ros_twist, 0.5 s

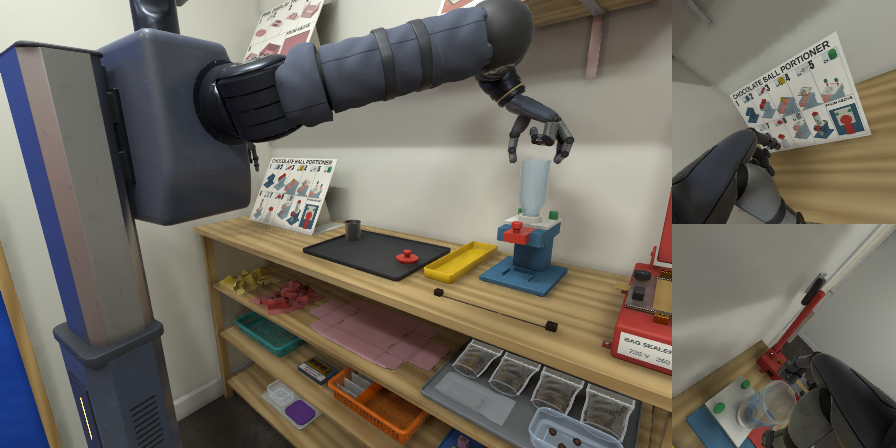R 591 -514 284, 1 0 -100, 12 -99 0, 70, tips 15 5 124, 24 89 126, 6 89 125, -10 40 66, -22 39 59. L 470 318 249, 0 0 -100, -95 -31 -1, 72, tips 15 12 123, 15 -105 123, 6 -44 74, -10 -40 66, -21 -39 60. Base. Camera -290 -613 348, 77 58 -25, 59 -81 -4

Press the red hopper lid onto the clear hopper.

right_twist: {linear: {x: -0.037, y: 0.179, z: 0.004}, angular: {x: 0.01, y: 0.01, z: 0.16}}
right_gripper: {position: 0.039}
right_thumb: {thumb_x: 0.000, thumb_y: 0.018, thumb_z: -0.001}
right_index: {index_x: -0.001, index_y: -0.018, index_z: -0.001}
right_middle: {middle_x: 0.000, middle_y: -0.017, middle_z: -0.001}
right_ring: {ring_x: 0.000, ring_y: 0.000, ring_z: 0.000}
right_little: {little_x: 0.000, little_y: 0.000, little_z: 0.000}
left_twist: {linear: {x: 0.000, y: 0.000, z: 0.000}, angular: {x: 0.00, y: 0.00, z: 0.00}}
left_gripper: {position: 0.072}
left_thumb: {thumb_x: 0.000, thumb_y: 0.000, thumb_z: 0.000}
left_index: {index_x: 0.000, index_y: 0.000, index_z: 0.000}
left_middle: {middle_x: 0.000, middle_y: 0.000, middle_z: 0.000}
left_ring: {ring_x: 0.000, ring_y: 0.000, ring_z: 0.000}
left_little: {little_x: 0.000, little_y: 0.000, little_z: 0.000}
cmd_vel: {linear: {x: 0.000, y: 0.000}, angular: {z: 0.000}}
